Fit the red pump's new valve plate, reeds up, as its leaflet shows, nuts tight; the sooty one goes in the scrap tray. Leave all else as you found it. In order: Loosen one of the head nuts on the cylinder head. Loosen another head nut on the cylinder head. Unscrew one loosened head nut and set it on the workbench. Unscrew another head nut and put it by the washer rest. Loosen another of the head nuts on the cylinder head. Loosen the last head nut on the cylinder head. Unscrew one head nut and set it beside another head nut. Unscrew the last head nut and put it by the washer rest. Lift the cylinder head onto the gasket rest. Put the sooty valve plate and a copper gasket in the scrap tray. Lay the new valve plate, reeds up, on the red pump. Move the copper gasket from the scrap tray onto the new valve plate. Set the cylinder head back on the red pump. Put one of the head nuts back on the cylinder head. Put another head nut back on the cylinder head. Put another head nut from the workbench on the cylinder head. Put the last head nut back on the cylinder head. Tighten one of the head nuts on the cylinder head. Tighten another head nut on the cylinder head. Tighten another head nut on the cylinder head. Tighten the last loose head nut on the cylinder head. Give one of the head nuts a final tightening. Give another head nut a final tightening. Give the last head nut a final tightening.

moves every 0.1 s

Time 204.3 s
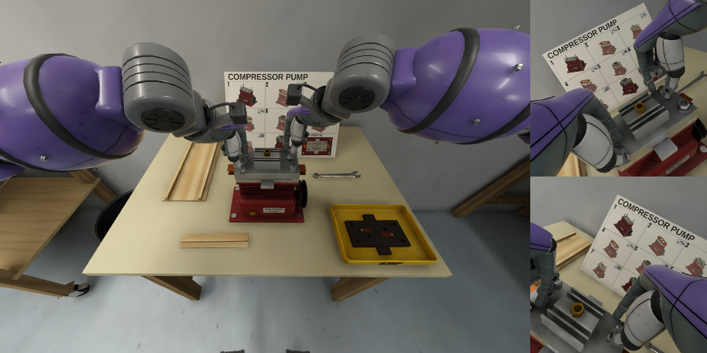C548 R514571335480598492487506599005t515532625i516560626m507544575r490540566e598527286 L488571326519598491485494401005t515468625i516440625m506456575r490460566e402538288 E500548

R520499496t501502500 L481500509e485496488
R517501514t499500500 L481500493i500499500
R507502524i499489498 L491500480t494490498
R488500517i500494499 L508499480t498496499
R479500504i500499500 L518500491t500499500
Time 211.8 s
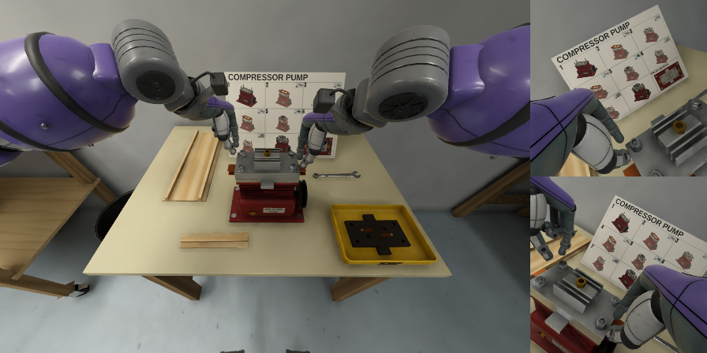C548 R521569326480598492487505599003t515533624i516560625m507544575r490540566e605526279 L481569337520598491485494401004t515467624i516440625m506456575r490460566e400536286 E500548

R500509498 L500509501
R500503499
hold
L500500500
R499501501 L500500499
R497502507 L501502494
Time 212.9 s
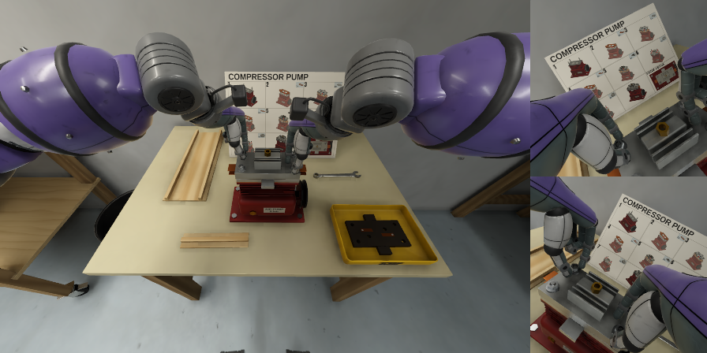C548 R514571324480598491486506599007t512530625i516560625m507544575r490540566e600527284 L488571337520598492486495401005t515467624i515437626m506456575r490460566e404537289 E500548

R512500482t511508499 L496501519i501506499
R520499496t502502500 L481499509i500501500
R517501514t499500500 L479500493t496494499
R506501523i500488497 L489499480t493489498
R488500518 L507500479t498495499
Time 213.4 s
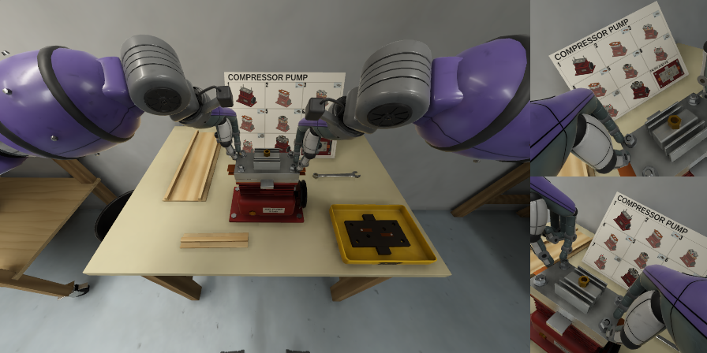C548 R518571328480598491487506599005t514532625i516560625m507544575r490540566e603527281 L482571335520598493486495401004t514466624i515439626m506456575r490460566e400538286 E500548

R479500504i500499500 L518500491t500499500
R484500486 L520500509t501501500
R495500475t513506500i500502501e502498498 L514502520i501508498
R511500482t512508499e513497488 L494501519e501497501
R520500497t503502500 L480500509i500501500
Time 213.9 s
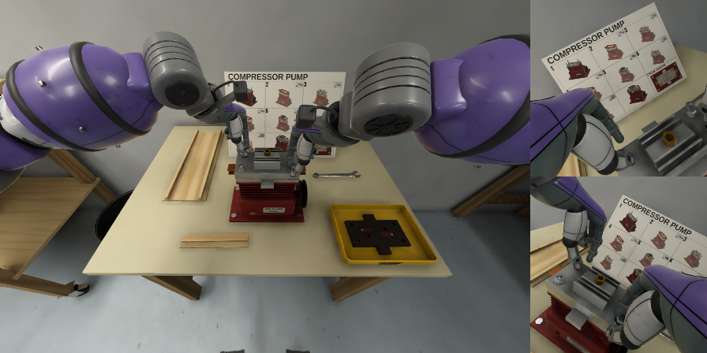C548 R516570322480598492486505599006t517534624i517568627m507544575r490540566e602526282 L486571340520598492485495401011t521474626i516440625m506456575r490460566e405538290 E500548

R517501514t499500500 L480499494t496494499
R506502523i499489497 L490499480t493489498
R488500517t498499500 L507500480t498496499
R479500503i500499500 L518500491
R484500487 L520501508t501501500
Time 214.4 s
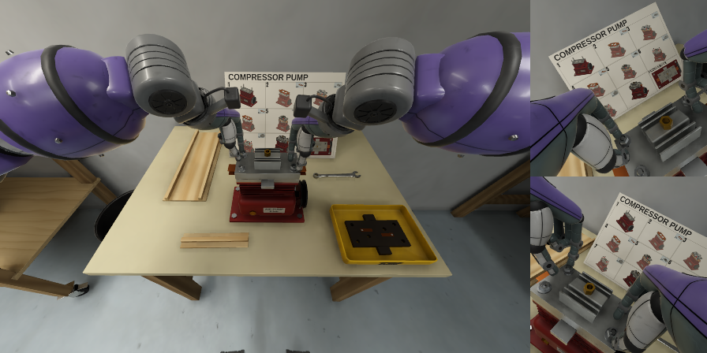C548 R515571327481598491486506599011t504526624i516560625m507544575r490540566e601527284 L486571335520598493487495401007t514466624i514432627m506456575r490460566e402537287 E500548

R495500476t513507500e502497498 L514502520
R512500482t509508499e513496487 L494501520i501506498
R520500496t502502500e517499483 L481500510t500499500i500501499
R516502513t499500500 L480500493t496493499
R505502523i500489497 L490499480t493489498
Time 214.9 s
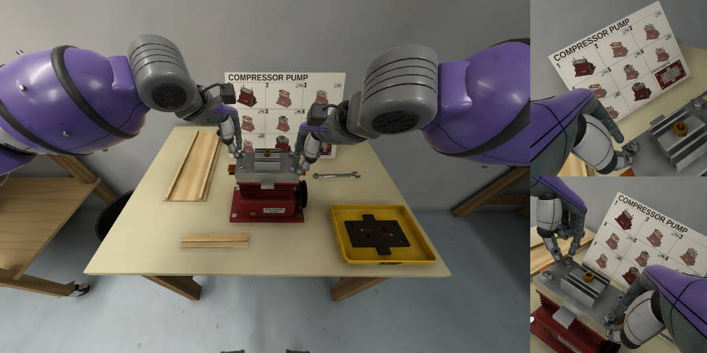C548 R519571325480598492487506599004t516534624i516562626m507544575r490540566e604527280 L482571338520598492486495401005t515468625i516440625m506456575r490460566e401538287 E500548

R488500518 L507499480t498495499i500499501
R479499504i500499500 L518500491t500499500
R484500486i500501501 L520501508t501501500e517497514
R495500475 L515502520
R511500482t512508500 L494500520i501505498
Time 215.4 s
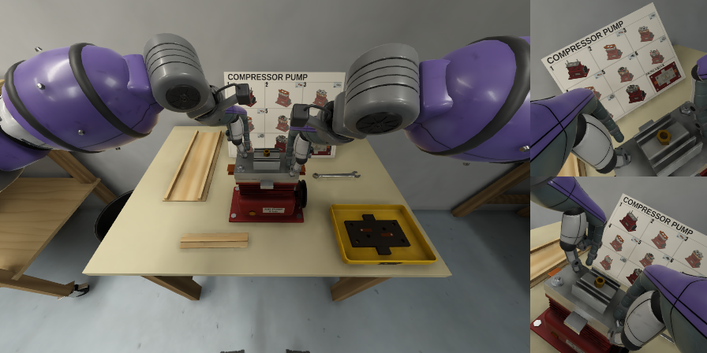C548 R514571322480598492486505599005t514532624i516562626m507544575r490540566e600527284 L488571339520598492486494401008t516471625i516439626m506456575r490460566e405537290 E500548

R520500496t503502500 L480500510i500501499
R517502514t499500500e509498491 L480500493
R506502523t498499500i500489497 L490500480t493489498
R489500517i499494498 L508500480t498496499
R479500504i499499499 L518500491t500499500
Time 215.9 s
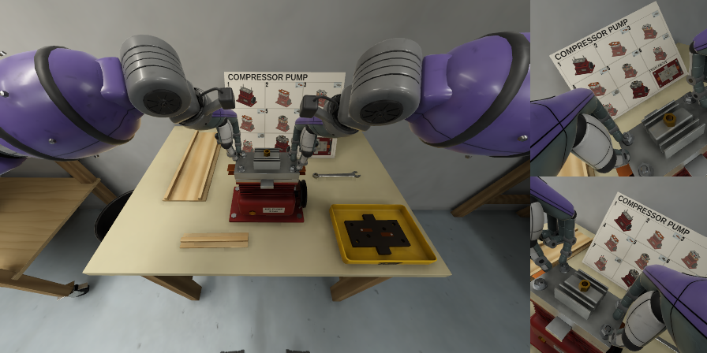C548 R517571328481598491487506599007t507529625i516559625m507544575r490540566e602527282 L483571335519598493487495401006t514466624i515434626m506456575r490460566e400538286 E500548

R484500487i499501500 L520501508
R496500475t513507500i500502501 L513502520i501508499
R512500482t510508499 L493501519t500501500i500505499e501497501
R519500496t502502499 L481500509i500501500
R516502513t499500500 L480500493t496494499
